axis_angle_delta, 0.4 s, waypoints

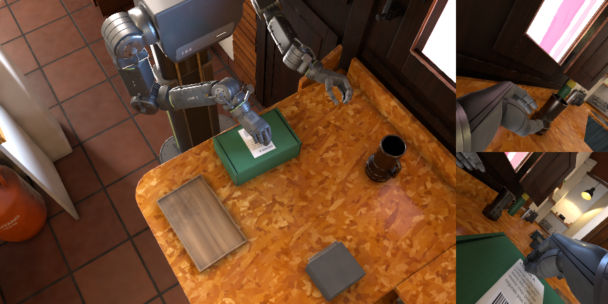R 405 34 106, 42 7 -90, 88 18 43, 0, tips 13 38 104, 20 43 105, 5 42 105, -8 34 53, -18 33 48. L 441 288 169, 91 -34 -25, -35 -94 -1, 20, tips 12 -23 105, 18 -56 105, 3 -55 105, -10 -56 102, -23 -58 91. Base. Camera 938 -367 1307, -42 21 -89, 52 85 -5

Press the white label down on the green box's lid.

right position: 0.4 -0.1 -0.4; rotation: 0.13 0.72 0.68 1.8; thumb: 0.1 0.7 -0.2; index: -0.1 -0.3 -0.1; middle: 0.1 -0.3 -0.1; ring: 0.0 0.1 -0.2; little: 0.0 0.1 -0.2
left position: -0.1 0.0 0.1; gripper: 2.0; thumb: 0.0 0.0 0.0; index: 0.0 -0.1 0.0; middle: 0.0 0.0 0.0; ring: 0.0 0.0 0.0; little: 0.0 0.0 0.0
base: -0.1 0.0 -0.1
